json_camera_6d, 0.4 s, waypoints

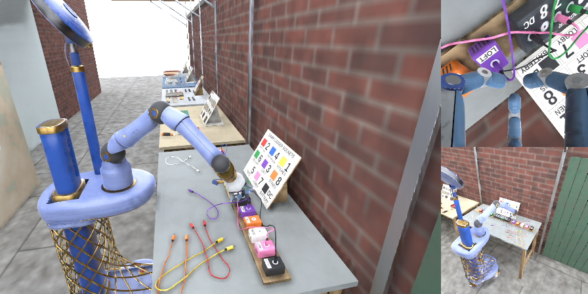R 103 210 1192, 41 58 70, 58 -76 29, 25, tips 0 -21 133, 18 10 132, -18 10 133. Base. Camera 1618, -2 -92 -38
{"arm": {"position": [0.103, 0.210, 1.192], "rotation": [-0.702, -0.289, 0.651, 0.580, -0.763, 0.287], "gripper": 0.025, "thumb": [0.000, -0.021, 0.133], "index": [0.018, 0.010, 0.132], "middle": [-0.018, 0.010, 0.133]}, "base": [0.000, 0.000, 0.000]}

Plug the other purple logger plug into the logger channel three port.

{"arm": {"position": [0.027, 0.151, 1.221], "rotation": [-0.839, -0.327, 0.434, 0.525, -0.695, 0.492], "gripper": 0.025, "thumb": [0.000, -0.020, 0.132], "index": [0.018, 0.010, 0.133], "middle": [-0.018, 0.010, 0.133]}, "base": [0.000, 0.000, 0.000]}
